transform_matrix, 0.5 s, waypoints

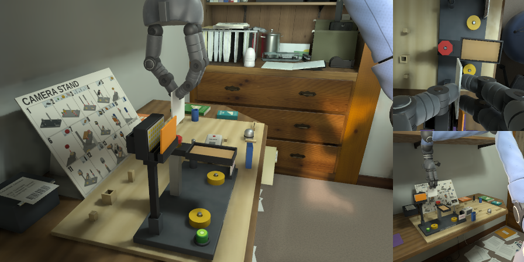R 633 -489 322, -4 3 -100, -65 76 5, 0, tips 0 -10 176, 15 10 177, -15 10 178. Base. Camera 913 -4 461, -51 -77 -39, -83 56 0
matrix: -0.756 -0.653 -0.038 0.633 -0.655 0.755 0.030 -0.489 0.010 0.047 -0.999 0.322; gripper: 0.000; thumb: 0.000 -0.010 0.176; index: 0.015 0.010 0.177; middle: -0.015 0.010 0.178
base: 0.000 0.000 0.000

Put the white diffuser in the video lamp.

matrix: -0.756 -0.654 -0.032 0.690 -0.655 0.755 0.035 -0.443 0.001 0.048 -0.999 0.323; thumb: 0.000 0.004 0.169; index: 0.015 0.000 0.173; middle: -0.015 -0.002 0.173
base: 0.000 0.000 0.001
